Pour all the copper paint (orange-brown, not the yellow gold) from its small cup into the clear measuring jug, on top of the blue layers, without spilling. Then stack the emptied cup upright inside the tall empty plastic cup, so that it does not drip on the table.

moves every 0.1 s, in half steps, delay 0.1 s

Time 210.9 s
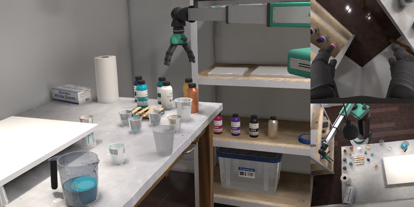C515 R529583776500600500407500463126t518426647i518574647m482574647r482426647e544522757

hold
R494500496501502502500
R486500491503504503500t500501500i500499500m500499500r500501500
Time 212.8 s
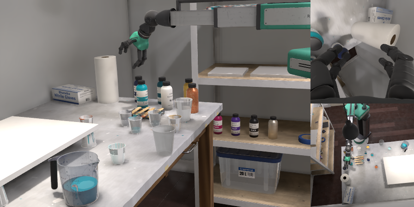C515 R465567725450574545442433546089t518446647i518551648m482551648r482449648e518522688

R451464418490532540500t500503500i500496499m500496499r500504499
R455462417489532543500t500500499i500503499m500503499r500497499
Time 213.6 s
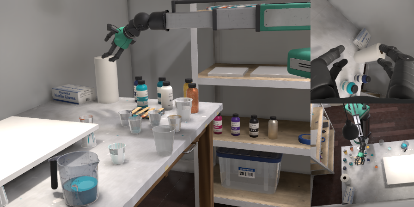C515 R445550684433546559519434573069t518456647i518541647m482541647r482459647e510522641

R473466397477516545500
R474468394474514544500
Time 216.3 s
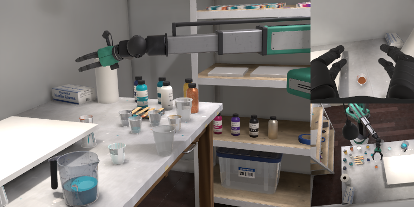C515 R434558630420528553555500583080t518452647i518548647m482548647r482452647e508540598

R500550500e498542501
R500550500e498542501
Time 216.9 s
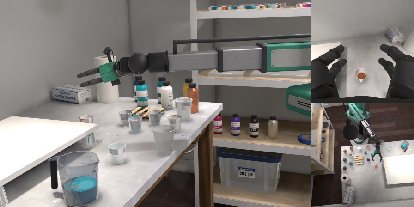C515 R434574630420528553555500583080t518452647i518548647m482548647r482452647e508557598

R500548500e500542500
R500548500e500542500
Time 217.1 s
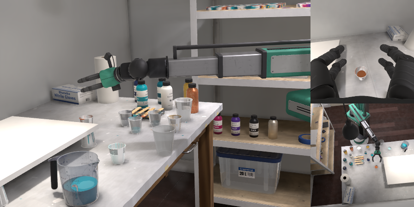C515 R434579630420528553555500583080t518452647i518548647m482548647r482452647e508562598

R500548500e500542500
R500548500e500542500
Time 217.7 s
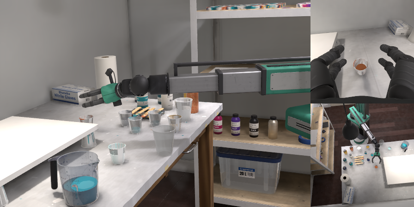C515 R434594630420528553555500583080t518452647i518548647m482548647r482452647e508577598

R500546500e500542500
R500550500e498542501
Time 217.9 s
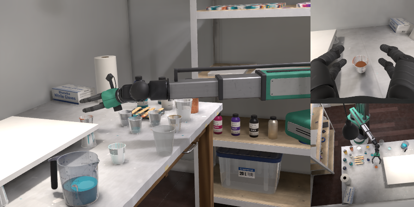C515 R434598630420527553555500583080t518452647i518548647m482548647r482452647e508580598

R500548500e498542501
R500542500e500542500
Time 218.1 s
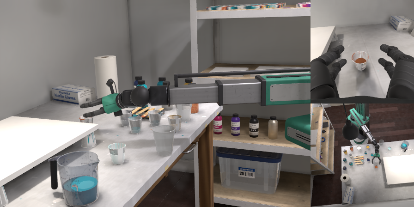C515 R434603630420528553555500583080t518452647i518548647m482548647r482452647e508585598

R500536500e502542499
R500526500e500530500
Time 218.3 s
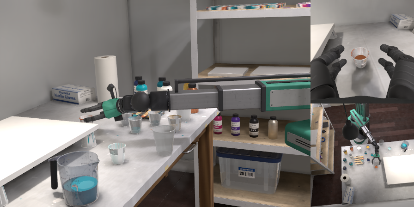C515 R434608630420526553555500583080t518452647i518548647m482548647r482452647e508592598

R500514500e500516500
R500504500
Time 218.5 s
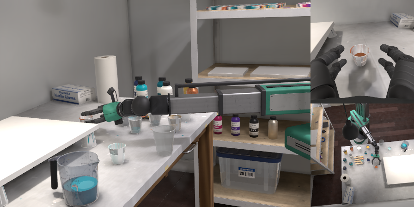C515 R434610630420526554555500583080t518452647i518548647m482548647r482452647e508593598

hold
hold
hold
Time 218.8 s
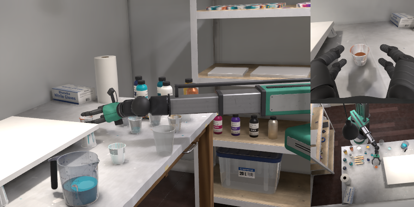C515 R434610630420526553555500583080t518452647i518548647m482548647r482452647e508594598

R498496501501500502500i500499500m500499500r500501500
R492492501501500504500t500504500i500496500m500496500r500504500
R483490506504500505500t500503500
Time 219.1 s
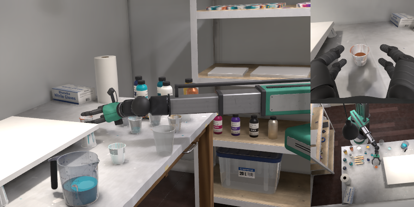C515 R434609630419525554555500583080t518452647i518548647m482548647r482452647e508594598

R475492512t500507500i500491500m500491500r500509500
R475496514t500503500i500496500m500496500r500504500
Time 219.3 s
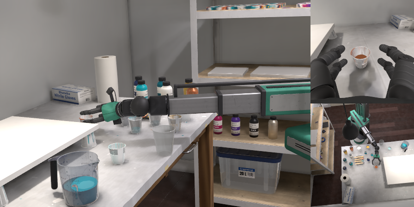C515 R432608631419523554555500583075t518455647i518545647m482545647r482455647e507594598

R479498512501500502500t500503500
R487498509t500503499i500495499m500495499r500505499
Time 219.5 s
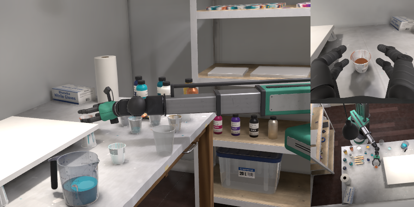C515 R429608633419523554555500583067t518458647i518541647m482541647r482459647e503594600

R491500505t500501500i500500499m500500499r500500499
Ri500501500m500501500r500499500
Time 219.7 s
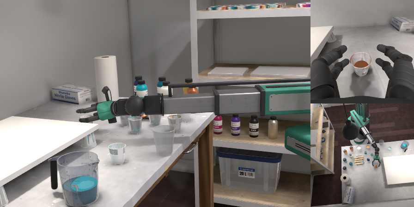C515 R427608634419522554555500583063t518460646i518539646m482539646r482461646e502594600

hold
Rt500504500i500495501m500495501r500505501
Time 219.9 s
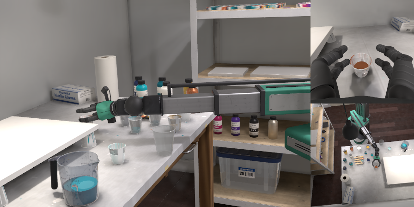C515 R427608634419522554555500583065t518459647i518540646m482540646r482460646e502594601

Rt500510500i500493500m500494500r500507500
Rt500502500i500498500m500498500r500502500
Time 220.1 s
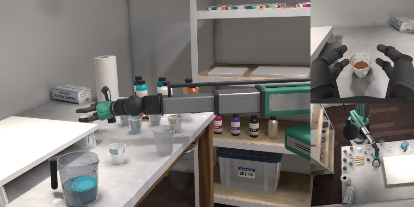C515 R427608634419522554555500583064t518460647i518540647m482540647r482460647e502594601

Rt500505499i500492499m500492499r500508499
Rt500509498i500486497m500486497r500514497
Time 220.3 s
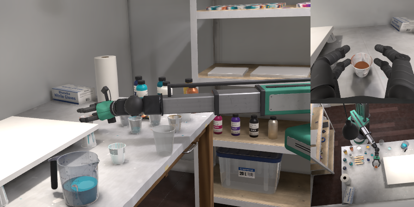C515 R427608634419522554555500583055t518465647i518536647m482536647r482464647e502594600

Rt500503500i500497500m500497500r500503500
Ri500500501m500498500r500502500
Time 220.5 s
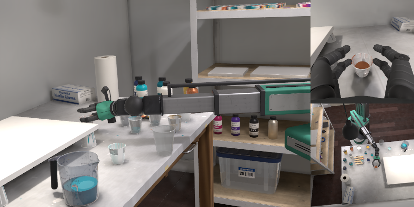C515 R427608634419522554555500583046t518468646i518530646m482533646r482467646e502594600

Rt500501500i500498500m500493499r500507499
Rt500500501i500501500m500497500r500503500
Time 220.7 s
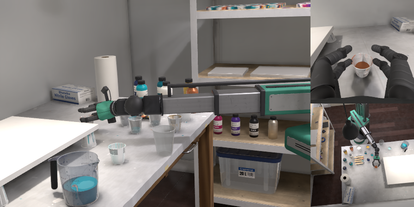C515 R427608634419522554555500583044t518469646i518529646m482533646r482467646e502594600

Ri500501500m500497500r500503500
Rt500499500m500496500r500504500
Rm500496500
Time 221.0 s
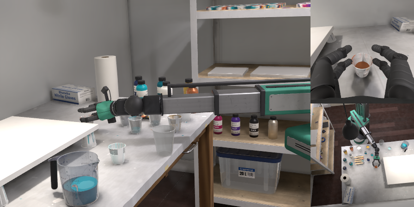C515 R427608634419522554555500583044t518470646i518530646m482533647r482467647e502594600

Rm500495500r500505500
R500500500
R500496500r500506500
R500486500m500494499e500488500
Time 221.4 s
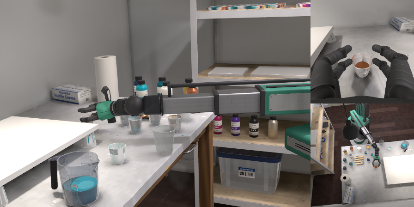C515 R427608634419522554555500583045t518469646i518530646m482532647r482467647e502594600

R500476500e500474500
R500466500r500507498e500464500
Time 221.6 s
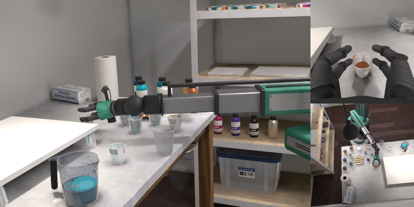C515 R427606634419522554555500583045t518469646i518530646m482533647r482468647e502593600

R500458500m500493499e500462500
R500450500e502458499
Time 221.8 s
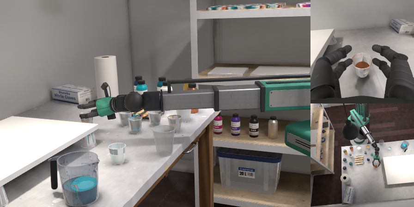C515 R427603634419522554555500583045t518469646i518530646m482532647r482468647e502589600

R500444500e502456499
R500446500m500492499r500507499e502458499
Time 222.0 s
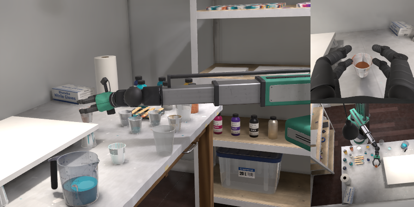C515 R427597634419521554555500583045t518469646i518530646m482532647r482468647e502584600

R500448500e502458499
R500452500r500508499e500458500
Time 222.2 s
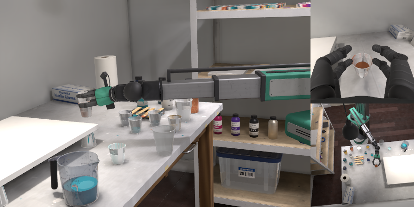C515 R427590634419520554555500583045t518469646i518530646m482532647r482468647e502577600

R500454500m500492498e500458500
R500450500m500491498e500458500
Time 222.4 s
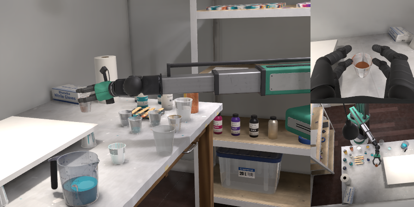C515 R427587634418520554555500583045t518469646i518530646m482532647r482468647e502574600

R500450500e500458500
R500452500r500509498e500458500
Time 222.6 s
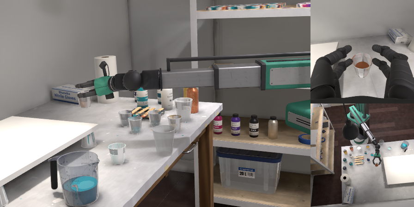C515 R427582634419520554555500583045t518469646i518530646m482532647r482468647e502569600

R500452500e500458500
R500452500r500510498e500458500
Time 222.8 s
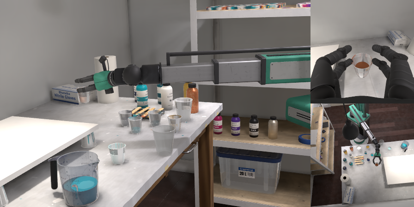C515 R427577634419520554555500583045t518469646i518530646m482531647r482468647e502564600

R500454500m500491498e500458500
R500452500r500510498e500458500
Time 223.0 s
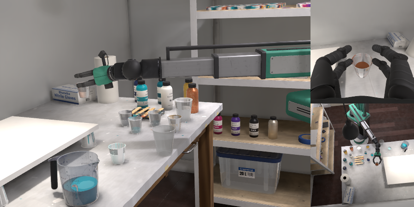C515 R427572634419520554555500583045t518469646i518530646m482531647r482468647e502559600

R500450500e502458499
R500450500e502458499
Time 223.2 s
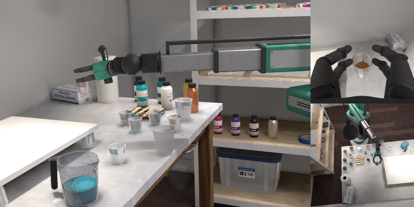C515 R427567634419521554555500583045t518469646i518530646m482531647r482468647e502554600

R500452500m500490498e500458500
R500454500r500511497e500458500
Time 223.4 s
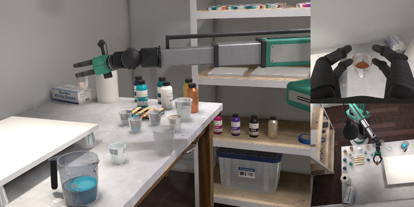C515 R427560634419520554555500583045t518469646i518530646m482531647r482468647e502547600

R500452500e500458500
R500454500e500458500
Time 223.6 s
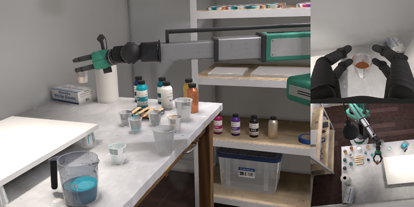C515 R427556634419521554555500583045t518469646i518530646m482531647r482469647e502542600

R500460500e500458500
R500468500r500511498e500462500
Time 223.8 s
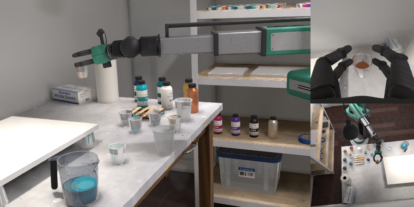C515 R427551634419521554555500583045t518469646i518530646m482531647r482469646e502537600

R500480500m500489498e500478500
hold
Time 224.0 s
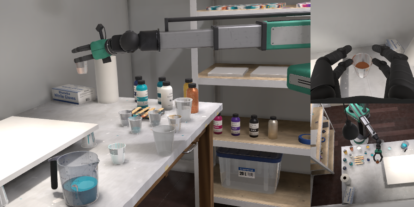C515 R427548634419522554555500583045t518469646i518530646m482531647r482469646e502535600

hold
Rr500512498
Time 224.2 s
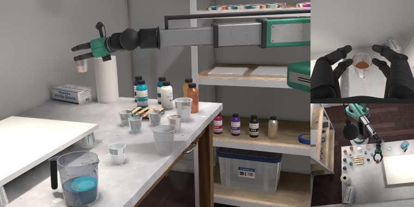C515 R427547634419522554555500583045t518469646i518530646m482531647r482469646e502534600

hold
R502498493500498500500
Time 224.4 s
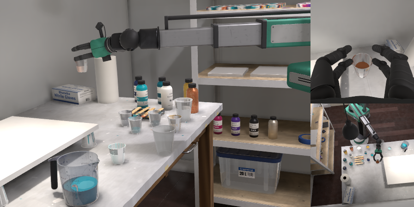C515 R427547634419522554555500583045t518469646i518530646m482531647r482469646e502534600

R503500486
R504500473500494500500m500488498
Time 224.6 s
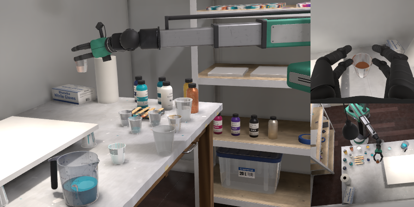C515 R427547633418522553555500584045t518469646i518530646m482531647r482469647e502534600

R506500459500490500500
R510500443500488500500r500512498
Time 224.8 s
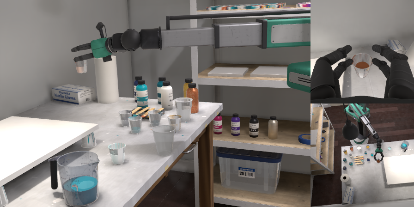C515 R428547628416522550552500586045t518469646i518530646m482531647r482469647e504534597

R511500427500484500500
R513500416500482500500m500488497
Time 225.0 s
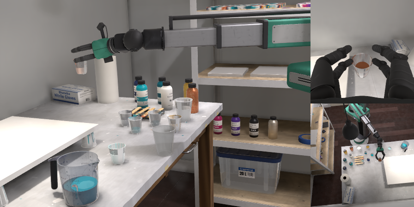C515 R429547622414522547548500588045t518469646i518530646m482531647r482469647e505534595

R514500409500480500500r500513497
R515500404500480500500
